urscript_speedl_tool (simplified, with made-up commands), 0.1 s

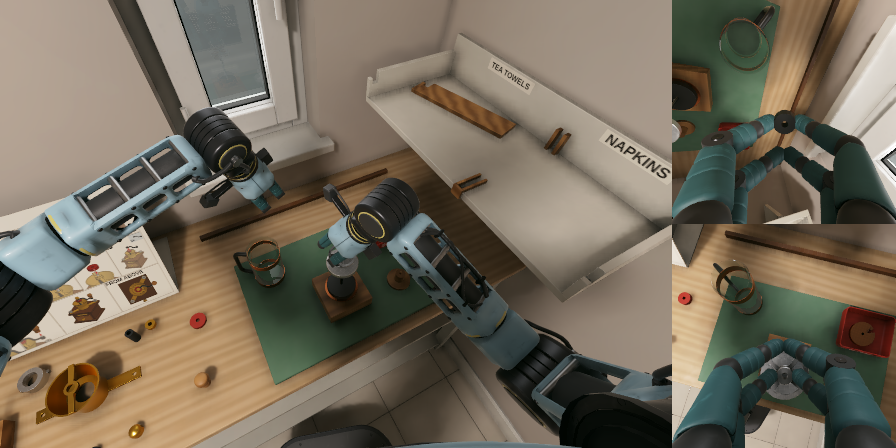R 4 534 346, -30 90 33, 75 0 67, 0, tips 19 -7 130, 19 6 130, -19 16 132, -19 -15 132. L -145 481 442, 7 91 42, -65 -28 71, 15, tips 19 16 131, 19 -15 131, -19 -6 128, -19 6 128. Base. Camera 759, 0 80 60, 100 0 0

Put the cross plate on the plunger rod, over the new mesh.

right: speedl(in_tool([0.000, 0.000, 0.000, 0.00, 0.00, 0.00]), a=5)
right: rq_move(255)
right: set_thumb([0.000, 0.000, 0.000])
right: set_index([0.000, 0.000, 0.000])
right: set_middle([0.000, 0.000, 0.000])
right: set_ring([0.000, 0.000, 0.000])
left: speedl(in_tool([0.000, 0.000, 0.000, 0.00, 0.00, 0.00]), a=5)
left: rq_move(255)
left: set_thumb([0.000, 0.000, 0.000])
left: set_index([0.000, 0.000, 0.000])
left: set_middle([0.000, 0.000, 0.000])
left: set_ring([0.000, 0.000, 0.000])
set_base([0.000, 0.000, 0.00])
